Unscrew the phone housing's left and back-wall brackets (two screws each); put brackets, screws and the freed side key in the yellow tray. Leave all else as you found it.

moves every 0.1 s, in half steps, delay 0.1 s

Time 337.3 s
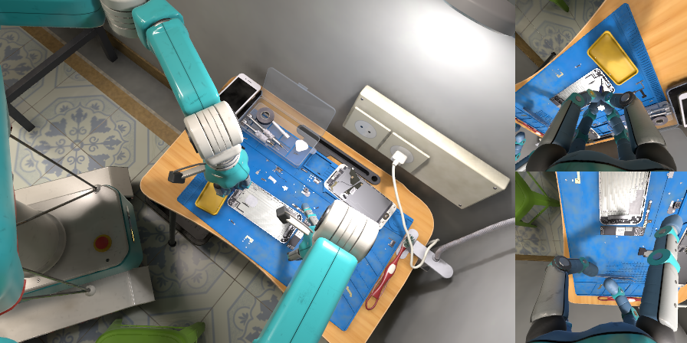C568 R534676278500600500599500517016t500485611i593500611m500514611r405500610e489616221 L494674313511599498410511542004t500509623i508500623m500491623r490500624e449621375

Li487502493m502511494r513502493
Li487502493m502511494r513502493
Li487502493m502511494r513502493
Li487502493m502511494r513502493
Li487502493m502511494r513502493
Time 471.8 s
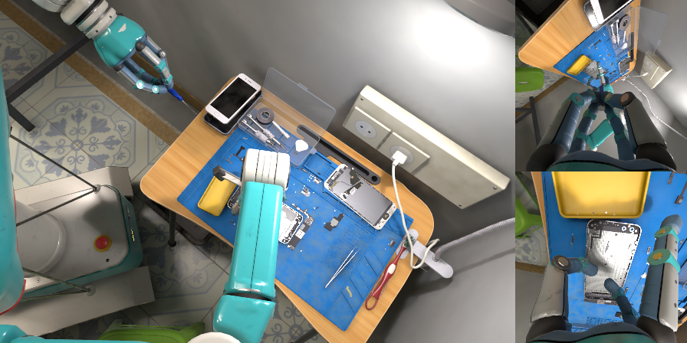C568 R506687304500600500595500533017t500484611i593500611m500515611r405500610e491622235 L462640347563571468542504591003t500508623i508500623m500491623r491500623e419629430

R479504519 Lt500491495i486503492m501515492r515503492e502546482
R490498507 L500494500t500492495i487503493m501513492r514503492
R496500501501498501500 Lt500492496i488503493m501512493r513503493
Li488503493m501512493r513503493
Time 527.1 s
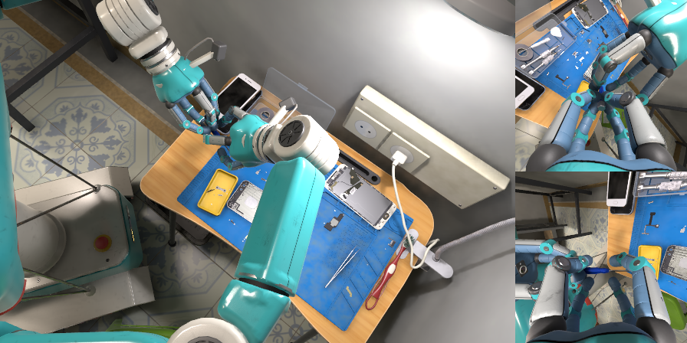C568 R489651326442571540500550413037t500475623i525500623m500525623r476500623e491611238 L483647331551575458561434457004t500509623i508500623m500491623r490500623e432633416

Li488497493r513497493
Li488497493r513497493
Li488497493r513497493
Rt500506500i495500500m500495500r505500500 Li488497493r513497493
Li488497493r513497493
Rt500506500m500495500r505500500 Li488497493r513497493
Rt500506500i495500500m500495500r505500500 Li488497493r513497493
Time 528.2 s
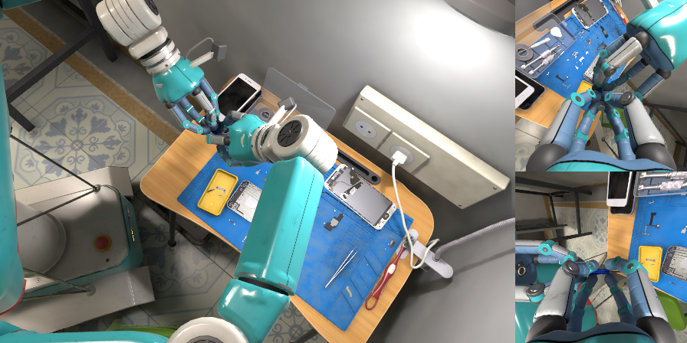C568 R489651327442571541500550413016t500486624i516500623m500516623r484500623e491611238 L483647331551575458561434457004t500509623i508500623m500491623r490500623e432633416

Rt500501500i495500500m500495500r501500500 Li488497493r513497493
Rt500500499i495500500m500498500 Li488497493r513497493
Ri495500500m500500499r500500499 Li488497493r513497493
Ri494500500 Li488497493r513497493
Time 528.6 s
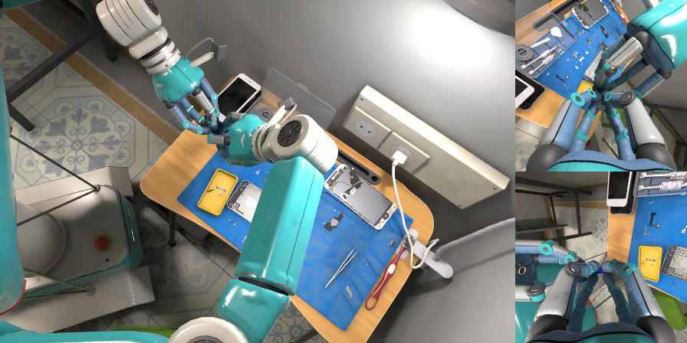C568 R489651327442571541500550413012t500487624i511500623m500513624r485500624e491611238 L483648331551575458561434457004t500509623i508500623m500491623r490500623e432633416

Ri494500499 Li488497493m500513493r513497493
Rt500505498i494500496m500492497r508500497 Li488497493r513497493
Rt500510495i487500491m500485493r515500493 Li488497493r513497493
Rt500513493i484500488m500481489r519500489 Li488497493r513497493
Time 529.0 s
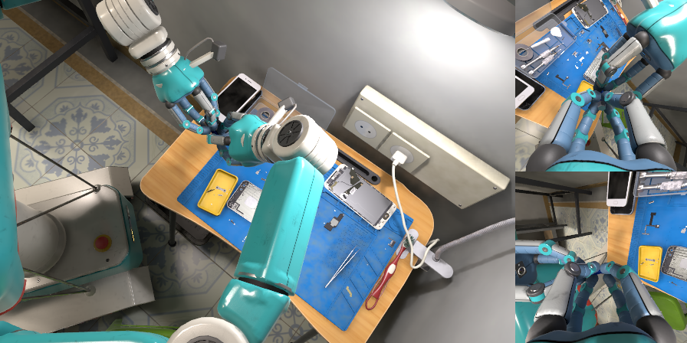C568 R489651327442571541500550413010t500490623i507500623m500513623r486500623e491611238 L483647331551575458561434457004t500509623i508500623m500491623r490500623e432633416

Ri483500488m500480488r518500489 Li488497493r513497493
Rr518500489 Li488497493r512497493
Rt500509494 Li488497493r512497493
Li488497493r512497493
Li488497493r512497494
L499498499t500495498i492498496m500509496r508498496
Lt500499499i498500499m500502499r502500499
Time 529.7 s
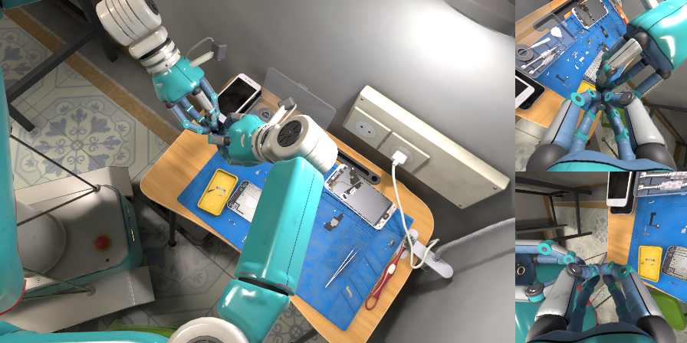C568 R489651326442571540501550413006t500492621i507500622m500512623r488500622e491611238 L483647331551575458561434457004t500509623i509500623m500491623r490500623e432633417

Lt500501500i501500500m500499500r499500500
Lt500502500i502500500m500498500r498500500
Lt500503500i503500500m500496500r497500500
Lt500505500i506500500m500494500r494500500
Lt500512500i514500500m500487500r488500500
Rt500509495m500481489r517500490 Li512500500
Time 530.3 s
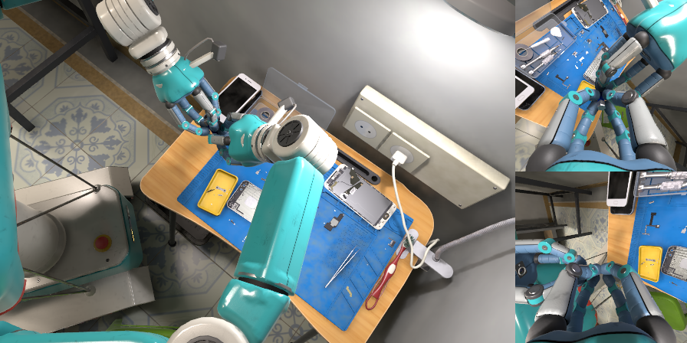C568 R489651327442571541501550413006t500492621i507500622m500512623r488500622e491611238 L483648331551575458561434457012t500513623i512500623m500488623r487500624e432633416

Rt500506497i488500492m500485492r512500493 Li508500500
Lt500503500
hold
hold
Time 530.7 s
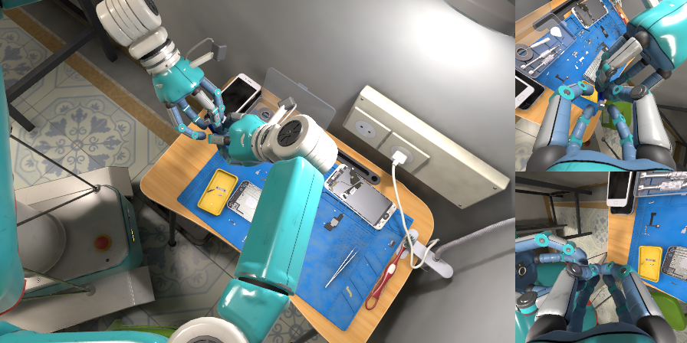C568 R489651327442571541500550413007t500492621i507500622m500512623r488500622e491611238 L483648331551575458561434457033t500523623i523500623m500477623r477500624e432633416

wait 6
L491488505
L482476510
L474464519
R500496497499498499500 L468458521
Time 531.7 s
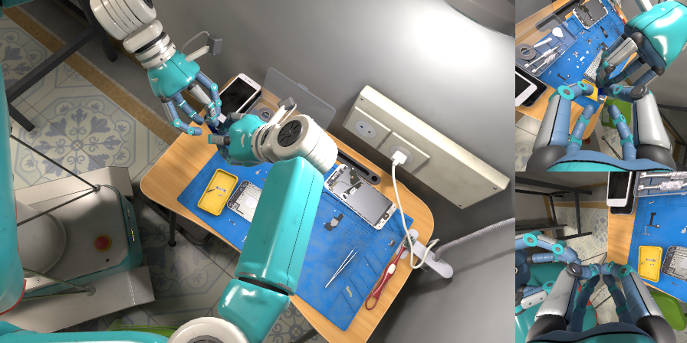C568 R489651327442571541500550413007t500492621i507500622m500512623r488500622e491611238 L481645333551575458561434457034t500523623i523500623m500476623r476500624e431632418

R509496492499486496500 L465454524
R521494484498472491500 L465454524
R534494478498458486500 L471460521
R541492471498446483500e493488561 L475466517
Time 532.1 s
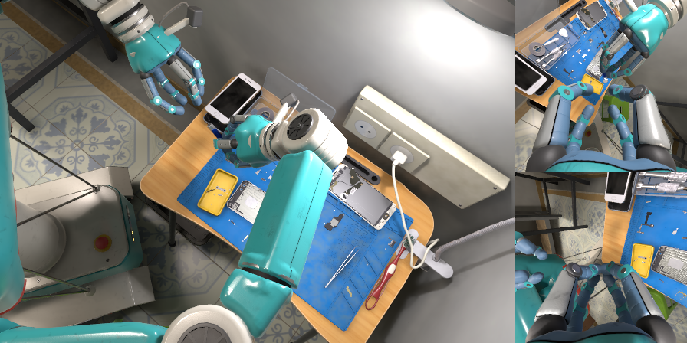C568 R492651324441574531515548414007t500492621i507500622m500512623r488500622e491611241 L474636338551575458561433458034t500523623i523500623m500476623r476500624e428627422

R544492468497440481500e490484569 L481476512
R544492468497440481500i487500492r513500493e487486569 L488482508
R544494468497440481500 L494492503500502500500
R544492468498440480500i488500492r512500493 L497494500
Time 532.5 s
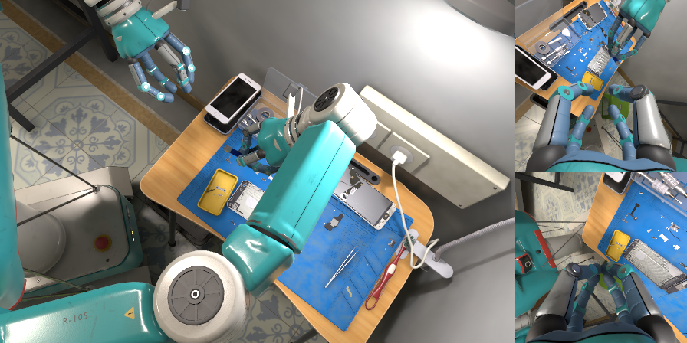C568 R502650317443582504556542428007t500492621i507500622m500512623r488500622e489608255 L471631340551575458561434457034t500523623i523500623m500476623r476500624e426624425

R544496468501440480500t500507496i486500491m500483491r514500492
R543504467505440482500t500506496i488500492m500485492r512500493
R543508467508440485500
R544510465511440485500t500506497r512500494
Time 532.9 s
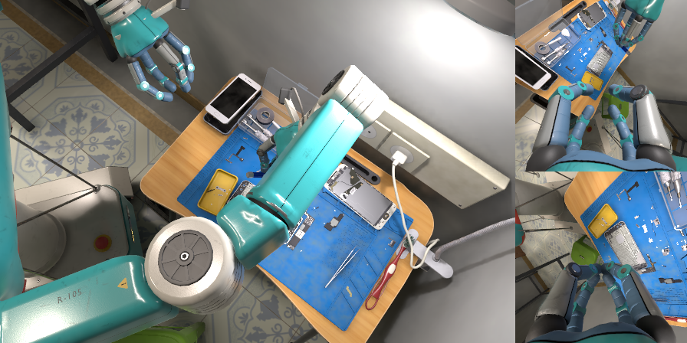C568 R512651309458589484586533461007t500492621i507500622m500512623r488500622e486606264 L471631340551575457561433457034t500523623i523500623m500476623r476500624e426623425

R543512467513440485500
R543512464513440485500e509488465
R543512464512440486500e506488459
R541514465512440486500e509492457
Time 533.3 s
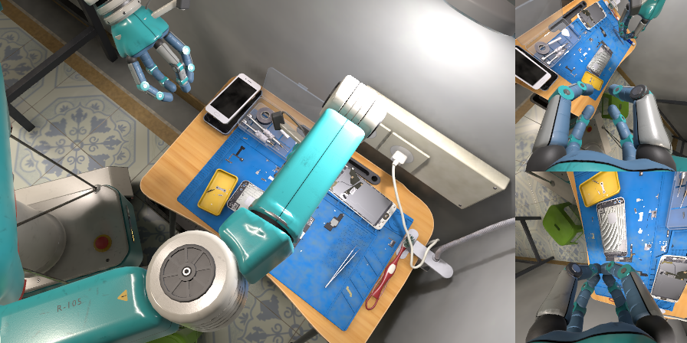C568 R522654301477595477597525504007t500492622i507500622m500512623r489500622e487605259 L471631340551575457561433457034t500523623i523500623m500476623r476500624e426623425

R540528467515440489500
R538540468519440494500
R538548468520440498500
R538550468520440498500
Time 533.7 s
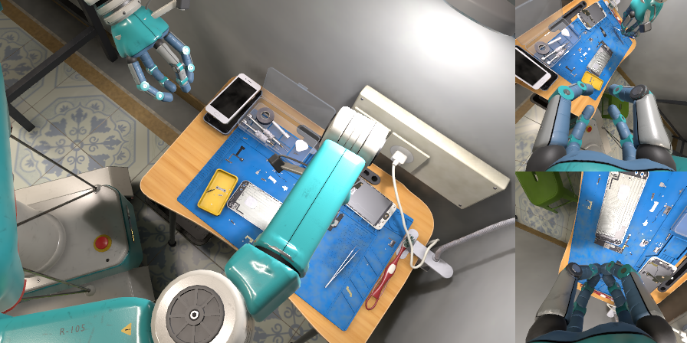C568 R531661295493598482586515548007t500492622i507500622m500512623r489500622e490606249 L471631340551575457561433457034t500523623i523500623m500476623r476500624e426623425

R537552469520440498500
R537552469518442499500
R532546473516448499500
R528536477513458499500e500520479
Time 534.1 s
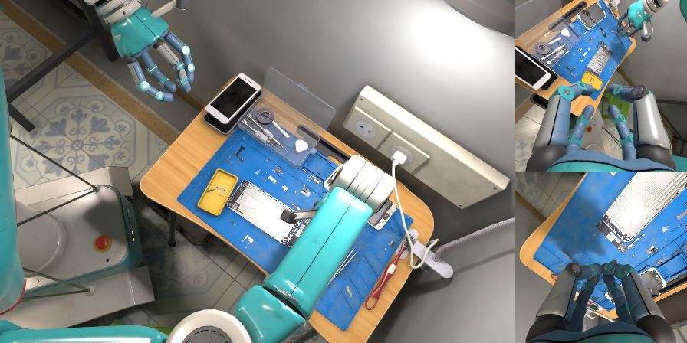C568 R540673288498600494558506582007t500492622i507500622m500512623r489500622e491613239 L471631340551575457561433457034t500523623i523500623m500476623r476500624e426623425

R518524484510470499500
R512514489506480497500
hold
R501498499
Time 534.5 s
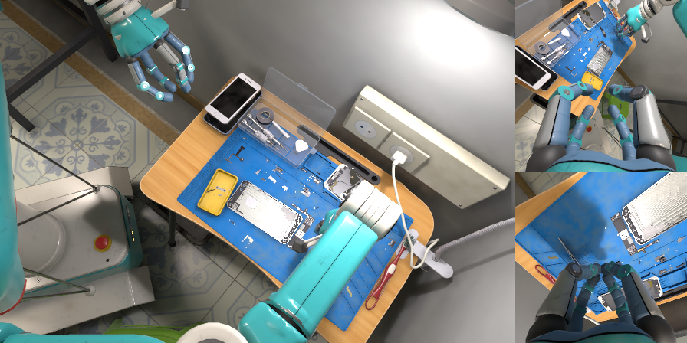C568 R544679285500600500540500592007t500492622i507500622m500512623r489500622e491616236 L471631340551575457561433457034t500523623i523500623m500476623r476500624e426623425

R497496500500500500500
R497498500
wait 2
R499504501
R499514501
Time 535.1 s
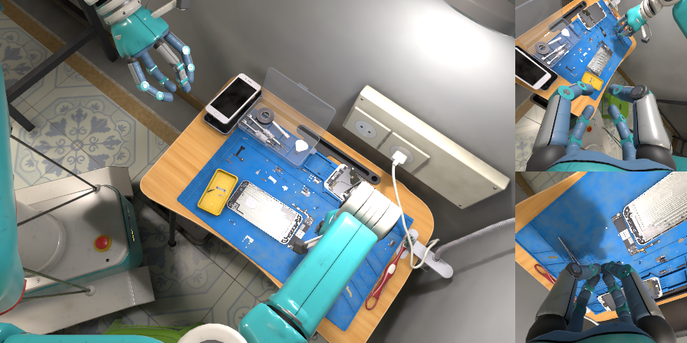C568 R544679285500600500540500592007t500492622i507500622m500512623r489500622e491617236 L471631340551575457561433457034t500523623i523500623m500476623r476500624e426623425

R499526501
R499534501
R497536503
R497534503
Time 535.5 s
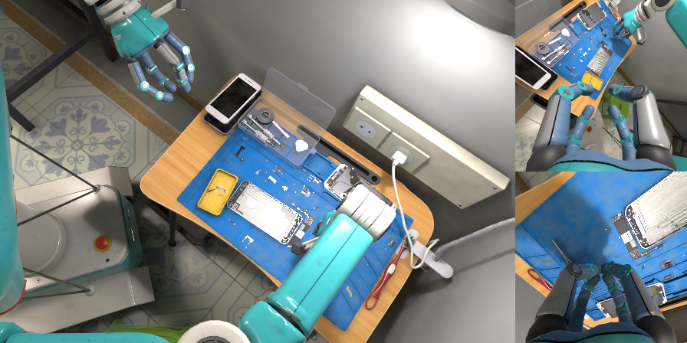C568 R543684286500600500540500592007t500492622i507500622m500512623r489500622e491620237 L471631340551575457561433457034t500523623i523500623m500476623r476500624e426623425

R499528501
R499522501
R499514499
R499506499
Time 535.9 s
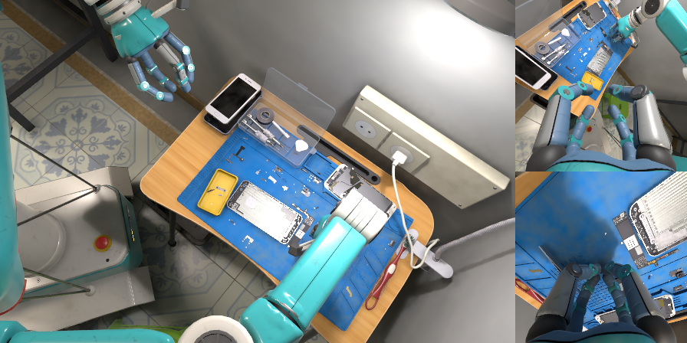C568 R543691286500600500540500592007t500492622i507500622m500512623r489500622e491624238 L471631340551575457561433457034t500523623i523500623m500476623r476500624e426623425

Rt500507496i487500492r513500493
Rt500508495i485500491m500483490r515500492
Rt500509494i484500489m500481489r516500490
Rt500510494i483500489m500480488r517500490
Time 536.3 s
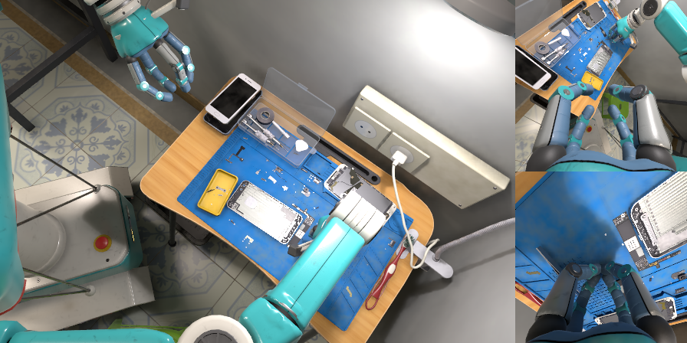C568 R543692286500600500540500592006t500492621i507500622m500512623r489500622e491624238 L471631340551575457561433457034t500523623i523500623m500476623r476500624e426623425

Rt500508496i487500492m500485492r513500493
Rt500503499i495500498m500495498r505500498
Rt500499500i501500500m500502500r499500500
Rt500498500i502500500m500503500r498500500
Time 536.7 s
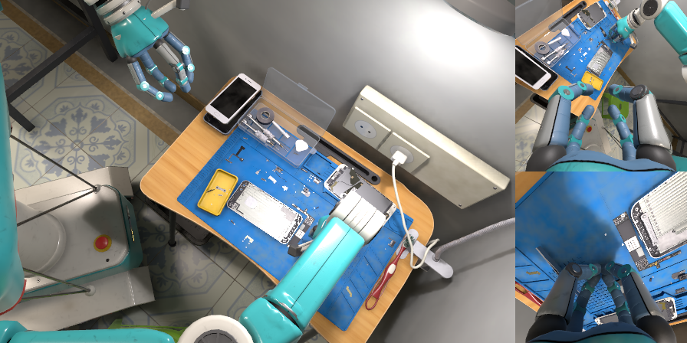C568 R543692286500600500540500592006t500492622i507500622m500511623r489500622e491624238 L471631340551575457561433457034t500523623i523500623m500476623r476500624e426623425

Rt500497500i504500500m500504500r496500500
Rt500496500i505500500m500505500r495500500
Rt500490501i513500501m500510501r490500501
Rt500488501i514500500m500510500r489500501
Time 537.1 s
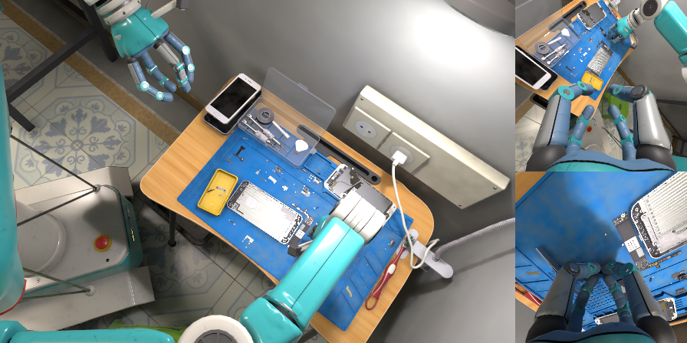C568 R543692286500600500540500592012t500489622i510500622m500514623r486500622e491624238 L471631340551575457561433457034t500523623i523500623m500476623r476500624e426623425

Rt500491501i510500501m500510501r492500501
Rt500497501i505500501m500508501r494500501
Ri501500501m500503501r499500501
Rt500504499i494500498m500494498r506500498
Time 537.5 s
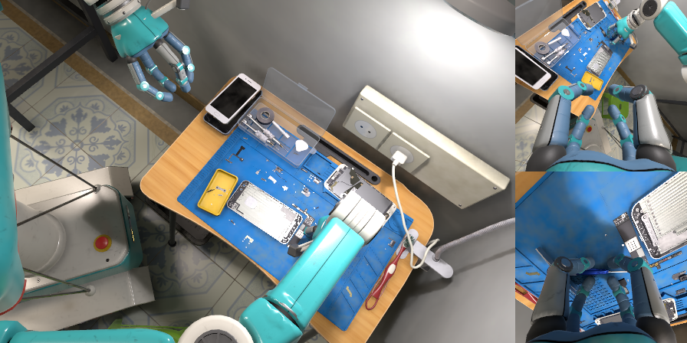C568 R543692286500600500540500592031t500479623i521500622m500523622r477500622e491624238 L471631340551575457561433457034t500523623i523500623m500476623r476500624e426623425

Rt500509496i486500494m500485494r515500494
Rt500513494i481500491m500479491r520500491
Ri486500493m500484493r515500493
Rt500492504i510500505m500509505r491500505
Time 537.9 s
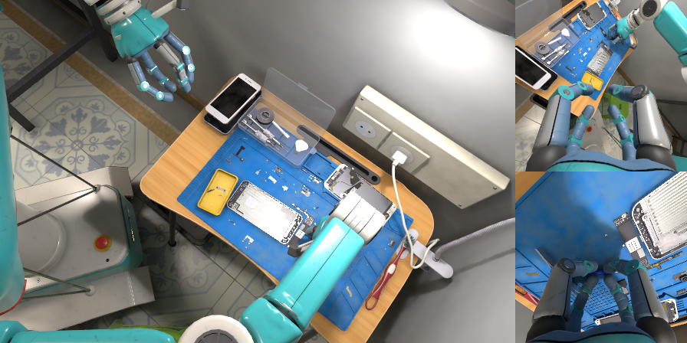C568 R543693286500600500540500592012t500487620i511500618m500512618r488500618e491624238 L471631340551575457561434457034t500523623i523500623m500476623r476500624e426623425

Rt500489505i512500505m500512505r488500506
Rt500488505i514500506m500513506r486500506
Rt500494502i506500502m500505502r494500502
R499498499t500497501
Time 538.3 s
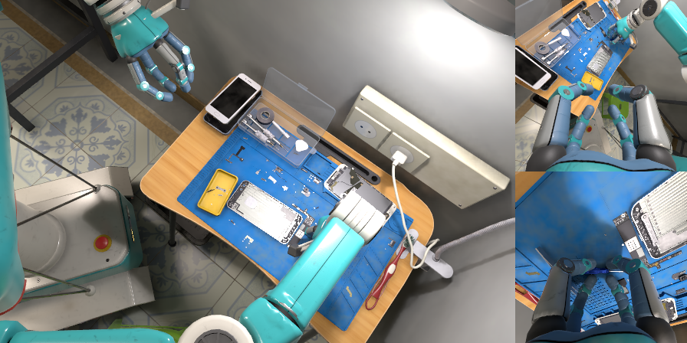C568 R543692286500600500540500592027t500479623i520500623m500520623r481500623e491624238 L471631340551575457561433457034t500523623i523500623m500476623r476500624e426623425

R499482499
R499462499i500500499
R496438496t500501500i499500500r501500500e499464487
R491426487t500502499i499500500e500454479
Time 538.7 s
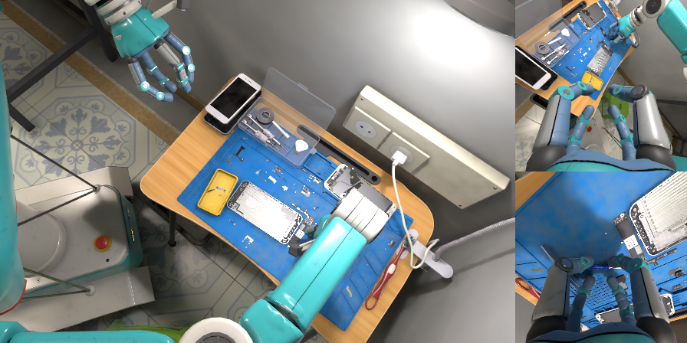C568 R543689286500600500540500592031t500477624i522500623m500521624r478500624e491622237 L471631340551575457561434457034t500523623i523500623m500476623r476500624e426623425

R486422478
R479428471t500502499
R482438471
R484446477
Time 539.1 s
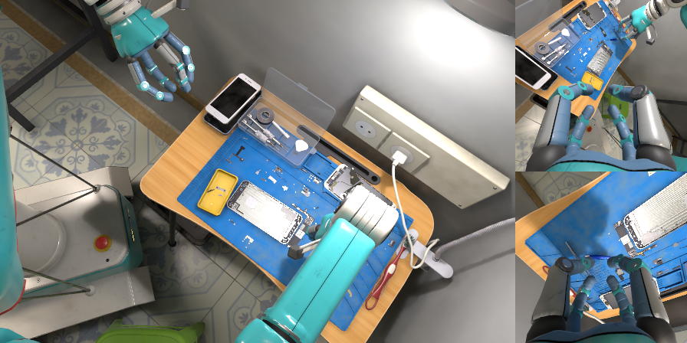C568 R540674282500600500540500592029t500479623i521500623m500521624r479500624e490613229 L471631340551575457561434457034t500523623i523500623m500476623r476500624e426623425

R487462482
R492474488
R496486496
R499494499
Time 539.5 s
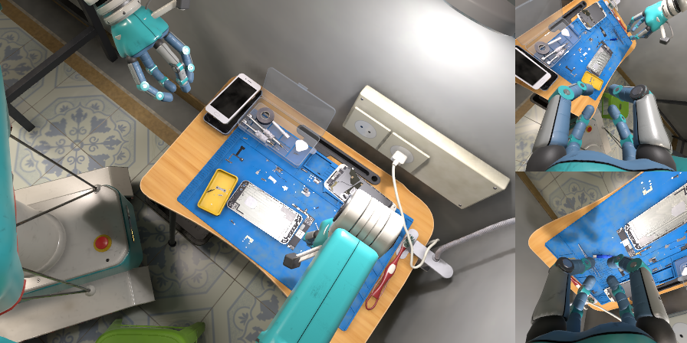C568 R538665278500600500540500592028t500479623i521500623m500521624r479500624e489609224 L471631340551575457561433457034t500523623i523500623m500476623r476500624e426623425

hold
hold
hold
hold
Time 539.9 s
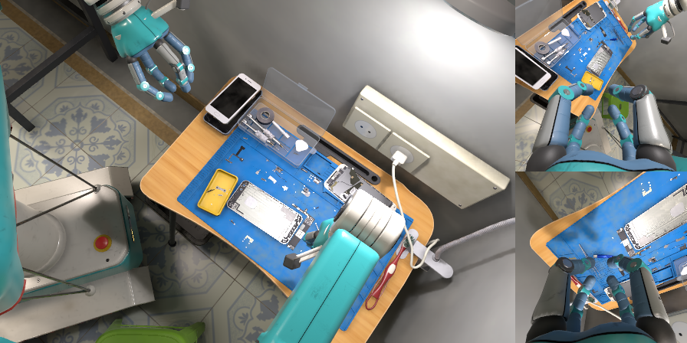C568 R538665278500600500540500592028t500479623i521500623m500521624r479500624e489609224 L471631340551575457561433457034t500523623i523500623m500476623r476500624e426623425

hold
hold
hold
hold
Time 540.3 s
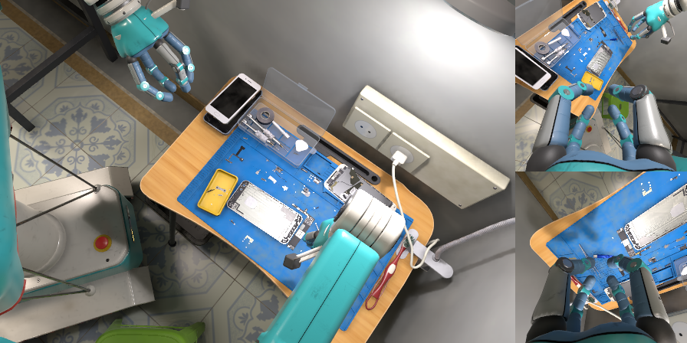C568 R538665278500600500540500592028t500479623i521500623m500521624r479500624e489609224 L471631340551575457561433457034t500523623i523500623m500476623r476500624e426623425

done
